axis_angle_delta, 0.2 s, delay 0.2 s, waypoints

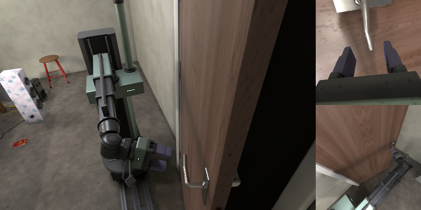R 794 163 1043, 36 88 -30, -2 -32 -95, 56. Camera 1177 69 1564, -78 18 -60, 27 96 -7

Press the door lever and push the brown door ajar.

position: -0.9 -2.4 0.5; rotation: 0.93 -0.38 0.00 2.0
